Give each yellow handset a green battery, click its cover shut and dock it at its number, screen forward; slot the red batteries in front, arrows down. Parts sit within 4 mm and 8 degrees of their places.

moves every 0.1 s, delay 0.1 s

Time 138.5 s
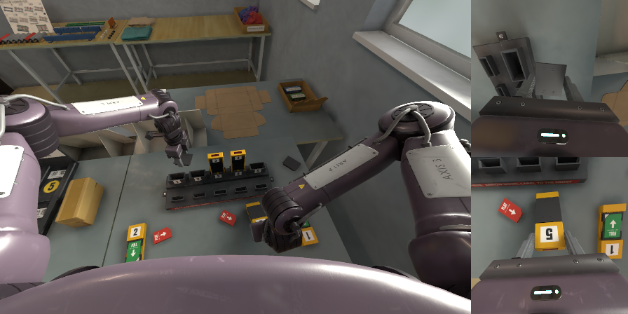C555 R520654288491592538598501522058e582558302 L438652348498600500516500599057e400550294 E500554

R495480523514500502490 L480492443497524501500
R496486518510500502490 L480497443497524501500
R498493509505500501500 L480501443497523501500
L481504443498523501500
R501499498501500500500 L481506443498524501500
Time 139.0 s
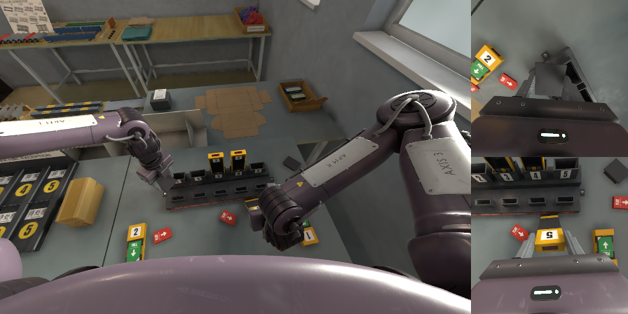C555 R519648296489585551598500522058e579555303 L428650320496600497553505584057e384547279 E500554

L481509443497524501500e478502465
L481511444497523501500e480508463
L481512445497522501500e480514458
L481514445497522500500e484514453
L482515446497522500500e488512451
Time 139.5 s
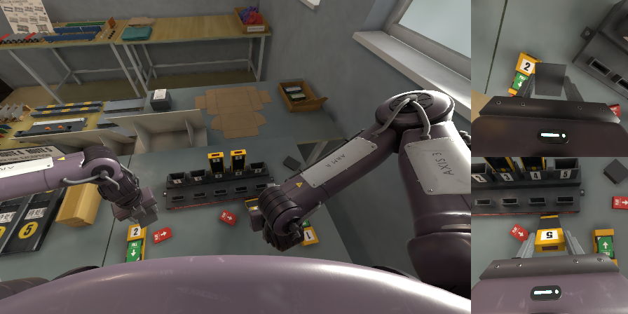C555 R519648296489585552598500522058e578555303 L416657286493600494587509549057e370552251 E500554

L484516451497520500500
L486516457497518501500
L490515468498513501500e498500476
L493513480499508500500e499498487
L497509491500504500500
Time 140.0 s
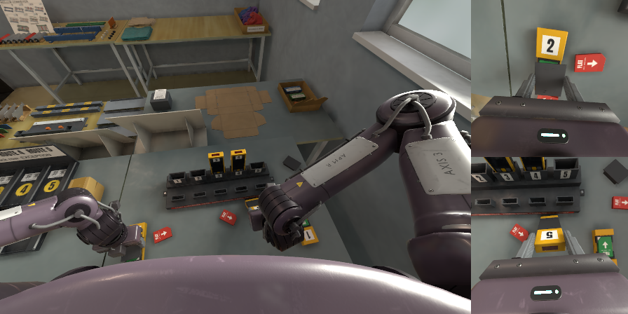C555 R519648297489585552598500522058e579555304 L409666267490599493597511522057e367555234 E500554

L500505496
hold
L501499499500500500500
hold
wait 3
L501499500
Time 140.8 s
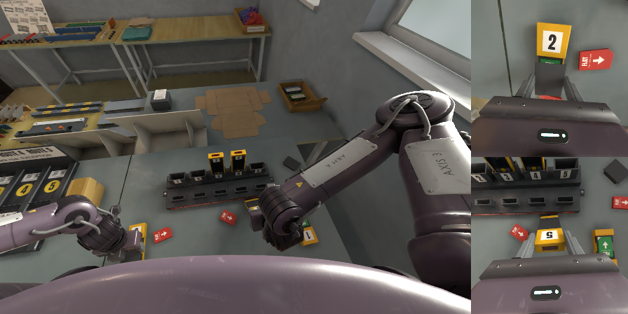C555 R519648297489585552598500522058e579555304 L409668266490599493597511521057e367555234 E500554

hold
L501500500
hold
L501499499
hold
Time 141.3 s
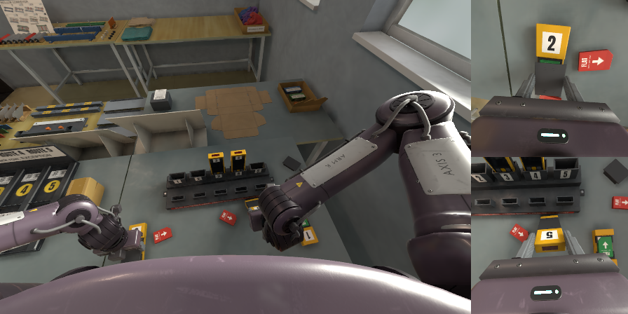C555 R519648297489585552598500522058e579555304 L409668266490599493597511521057e367555234 E500554

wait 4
L500504500500501500500
L500509501
L500508500
L500504499
L499501498
